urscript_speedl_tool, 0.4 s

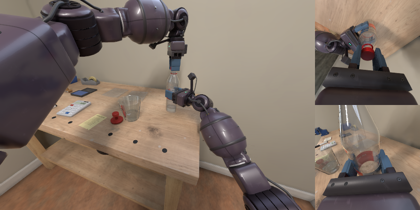R 75 226 525, -67 1 74, 74 0 67, 55. L 79 100 523, 2 100 -3, -9 3 100, 31. Camera 338, 0 50 87, 100 0 0

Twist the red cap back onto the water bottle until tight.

speedl(in_tool([0.000, 0.000, 0.000, 0.00, 0.00, 0.00]), a=5) # right
rq_move(122) # right
speedl(in_tool([0.002, -0.001, 0.016, 0.01, 0.00, 0.24]), a=5) # left
rq_move(255) # left
